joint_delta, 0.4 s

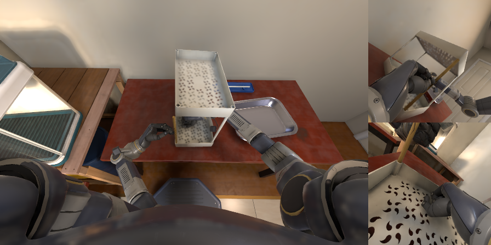R joints 34 40 -77 63 100 -55 -82, 479 0 610, 1 36 -93, 10 93 36, 0, tips 34 57 106, 21 47 60, 6 40 64, -10 37 59, -22 37 54. L joints 73 -24 -33 92 90 -101 -25, 344 60 779, -9 -99 12, -96 5 -29, 0, tips 14 -58 118, 22 -49 124, 3 -51 125, -12 -50 121, -28 -52 109. Torso joints 426. Base. Head 0 59. Camera 98 0 1272, 51 0 -86, 1 -100 0

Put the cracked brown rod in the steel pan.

R495488505477502503468500t499494504i500497502m500500500r500500500l500500500 L501503499499501501502508t497526506i503488504m500489502r499490501l499490501 B500500500 E501500
